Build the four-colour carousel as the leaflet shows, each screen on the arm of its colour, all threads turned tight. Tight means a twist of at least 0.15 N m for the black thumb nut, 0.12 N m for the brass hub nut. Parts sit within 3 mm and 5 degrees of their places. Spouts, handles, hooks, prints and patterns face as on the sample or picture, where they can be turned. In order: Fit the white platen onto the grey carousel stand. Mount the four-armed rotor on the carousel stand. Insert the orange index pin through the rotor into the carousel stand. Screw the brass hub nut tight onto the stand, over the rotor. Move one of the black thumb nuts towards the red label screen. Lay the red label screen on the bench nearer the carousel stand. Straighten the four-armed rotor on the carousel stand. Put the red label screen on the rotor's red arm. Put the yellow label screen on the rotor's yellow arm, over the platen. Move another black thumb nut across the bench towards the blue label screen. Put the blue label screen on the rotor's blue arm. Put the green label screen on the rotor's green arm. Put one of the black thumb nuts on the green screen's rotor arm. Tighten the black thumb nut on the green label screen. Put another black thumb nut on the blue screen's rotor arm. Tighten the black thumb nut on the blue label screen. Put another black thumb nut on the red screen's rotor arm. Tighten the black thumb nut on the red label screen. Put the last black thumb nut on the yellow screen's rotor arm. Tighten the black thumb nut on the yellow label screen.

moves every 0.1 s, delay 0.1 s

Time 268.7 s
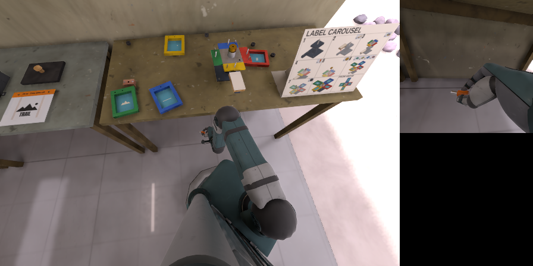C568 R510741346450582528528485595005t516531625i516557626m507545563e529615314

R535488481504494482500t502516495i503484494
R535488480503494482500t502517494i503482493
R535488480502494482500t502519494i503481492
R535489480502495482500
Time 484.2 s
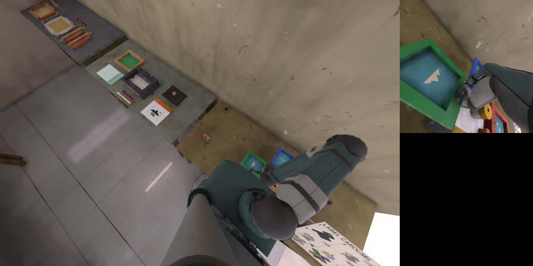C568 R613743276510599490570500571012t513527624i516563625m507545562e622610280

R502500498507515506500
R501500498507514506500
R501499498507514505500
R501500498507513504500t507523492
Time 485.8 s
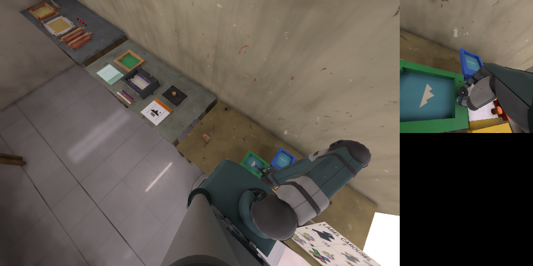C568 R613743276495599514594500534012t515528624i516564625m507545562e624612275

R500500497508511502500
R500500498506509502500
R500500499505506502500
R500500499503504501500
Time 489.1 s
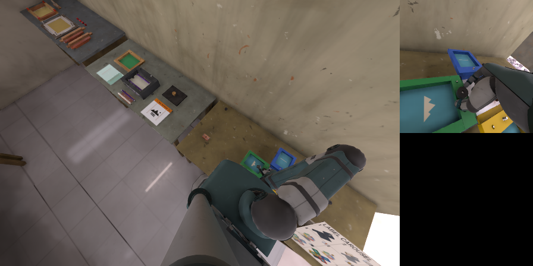C568 R613743275496595532599500511023t515520624i515573626m506544573e626617273

hold
R500500501498497500500
R501499501495494499500i500499499
R501499502492490498500
R501499503491487498500
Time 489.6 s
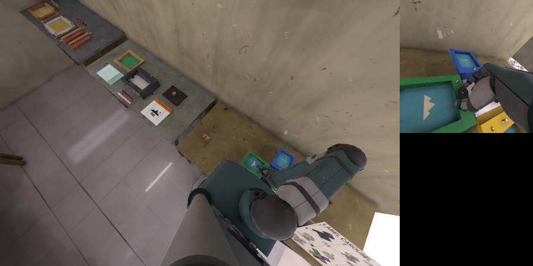C568 R613743275496596529599500515022t515521624i516573626m506543574e625616274

R500499503490486498500
R500500502490485497500
R500500502490484496500
R500499503490484496500
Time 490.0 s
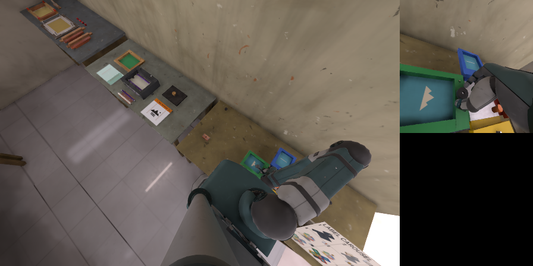C568 R614743276495599514594500535022t515521624i516572625m506543574e625612275

R499499502491484495500
R498500502491484495500
R498500502491484495500
R499500502492485494500
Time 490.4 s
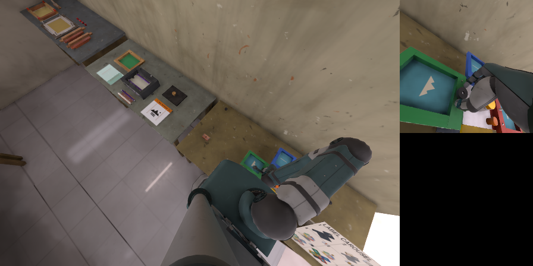C568 R613743276502600497581500559022t515521624i516572625m506543574e623609278

R499500502493486494500
R498500501494488494500
R499500501496491496500
R499500500497495498500
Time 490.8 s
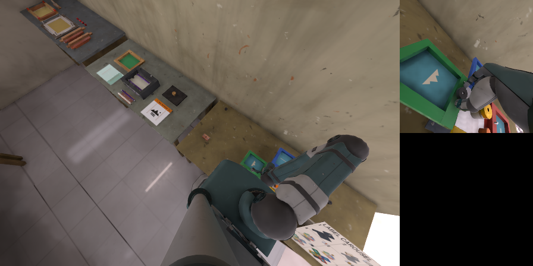C568 R613742276511599489569500572022t515521624i516572625m506543574e622610280

R500500500499498499500
hold
hold
Rt500505500i499497500
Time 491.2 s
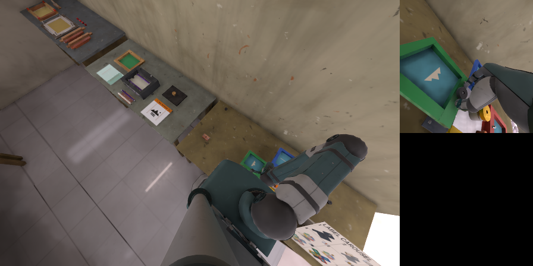C568 R613743276514598488566500576022t515521624i516572625m506543574e621610280

hold
hold
Rt500504500i500496500
Rt500499500
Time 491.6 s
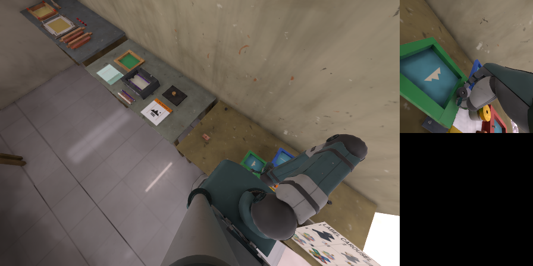C568 R613743276514598488566500575017t515525624i515570625m506543574e621610280

Ri500496500
Ri500496500
Ri500496500
Ri500496500
Ri500498500
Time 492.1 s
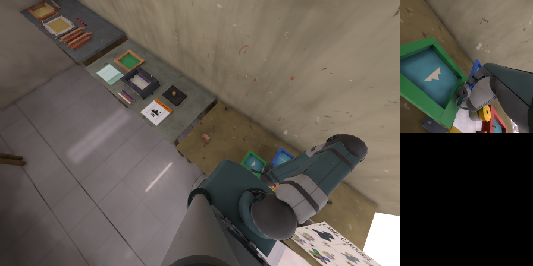C568 R613743276514598488566500575015t515524624i515565625m506543574e621610280

Rt501511498i501491498m500500499
Rt502522494i503480493m500500497
Rt503530490i505473488
Rt503528490m500500497
Rt503529490i505472488m500500497
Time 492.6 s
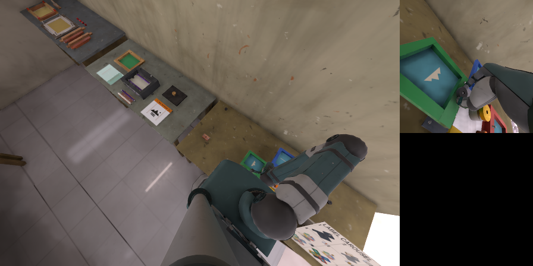C568 R613743276514598488566500575011t515527624i515563625m506543571e621610280

Rm500500497
Ri505473488m500500497
Rm500500497
R500500500501502501500
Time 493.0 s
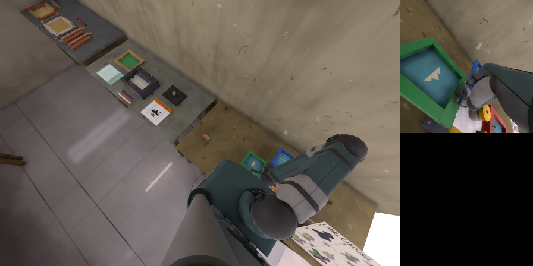C568 R613743276514598488566500575011t515527624i516563625m506543567e621610280

R500500500502505502500m500500497
R501500499504508504500
R501500499505510505500
R501500499506511505500t505529489m500501498
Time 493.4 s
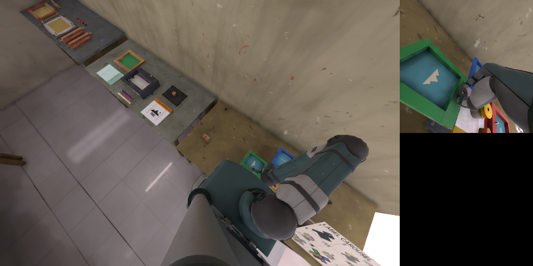C568 R613743276509599491572500569011t513527624i516563625m506543564e622610280

R501500499506512505500
R501500498506511504500
R501500498505509503500
R501500498504507502500t510529489m500501500
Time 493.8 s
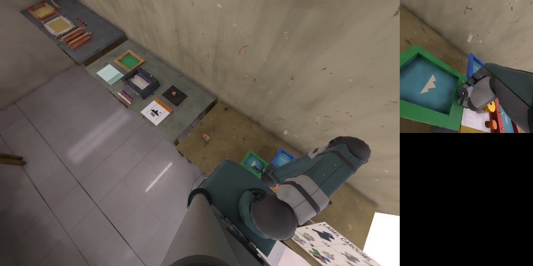C568 R613743276502600499582499557011t510528624i516563625m506544563e623610278

R501500498502505502500
R501500499501503501500
R501500499
Rt512529489i504473488
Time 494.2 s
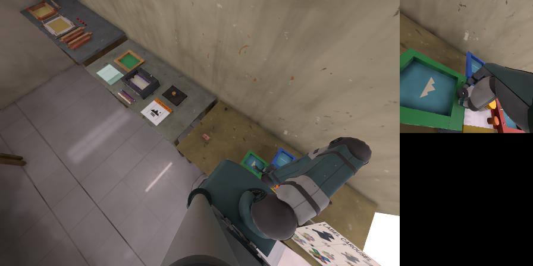C568 R613743276499600502585500552011t510528624i517563625m506545563e623610278

hold
hold
hold
R501500498t512530489i505474489
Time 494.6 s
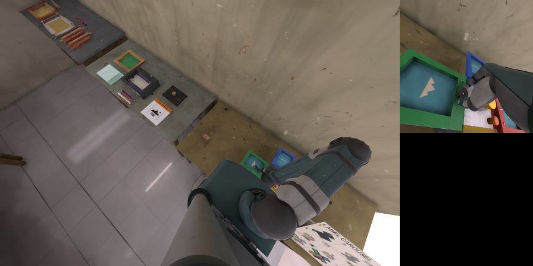C568 R613743276499600502585500552012t511527624i515563625m506545563e623610277

hold
R501500498
hold
hold
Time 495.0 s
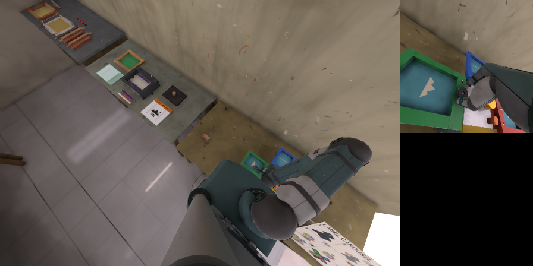C568 R614743276500600501585500552012t513527624i515563625m506545563e623610277

R501500498501503501500
R501500498503506502500
R501500498505509503500
R501500497506511503500
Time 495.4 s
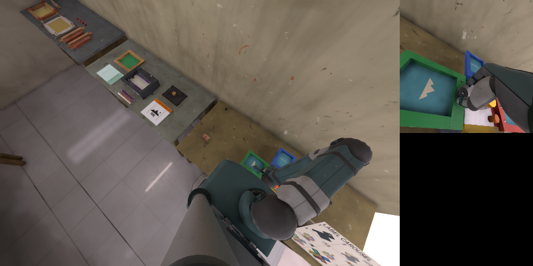C568 R614743276498600504588500548012t513527624i515563625m506545563e624610277

R501500497507512503500
R501500496507513503500
R501500496507512503500t512530488
R500500496506510502500
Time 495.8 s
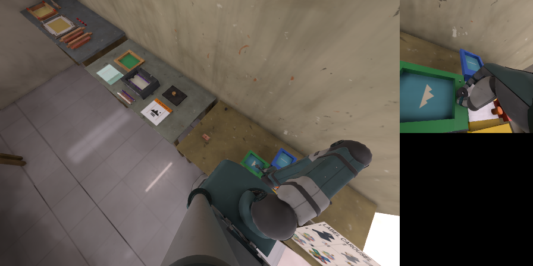C568 R614743276495599515595500532012t513527624i515563625m506545563e624612275

R500500496505507501500
R500500497503505501500
R500500497502503501500
hold
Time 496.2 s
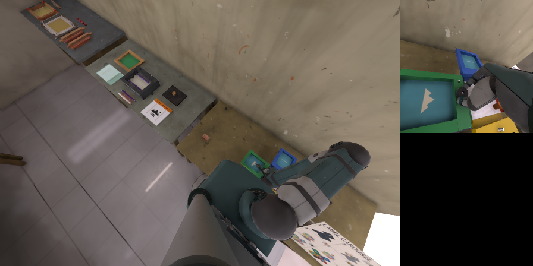C568 R614743276495597522597500524012t513528624i516563625m506545563e625613274

hold
hold
hold
hold
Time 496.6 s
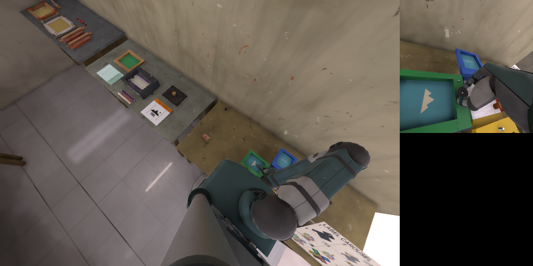C568 R614743276495597522597500524011t513528624i516564625m506545563e625614274

R500500497502504501500
R500500497505507501500
R499500496507510501500t513529489
R499500496509512502500
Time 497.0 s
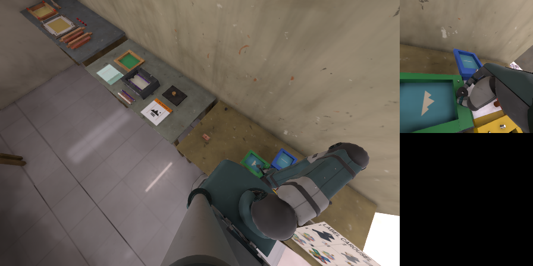C568 R614743276496596527598500518011t513528624i516564625m506545563e625615274

R499501496509512502500
R499501495509511501500
R500500495507509500500
R500500496505506500500
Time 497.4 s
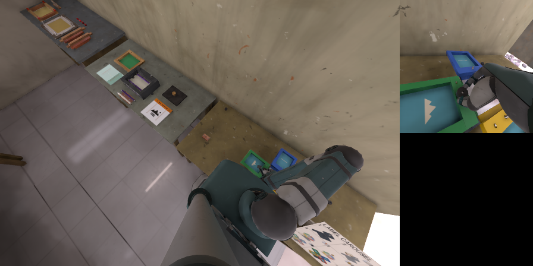C568 R614743275499592540600500503012t513528624i516564625m506545563e625619273

hold
hold
hold
hold
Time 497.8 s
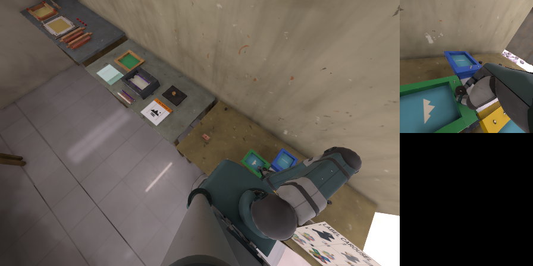C568 R614743275501591542600500499010t517530624i515564625m506545563e626621272

hold
Rt508526489
Rt506520493i503479492
Rt502507498i501492498
Rt500499500i500501500
Rt500497500i500503500
Rt501495500i500505500
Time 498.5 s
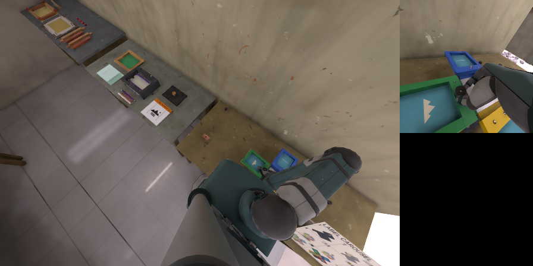C568 R614743275501591542600500499012t517529624i515566626m506545563e626621272

Rt500491500i501508500m500498503
Rt499493500m500499506
Rt498496500i500503500
Rm500500506
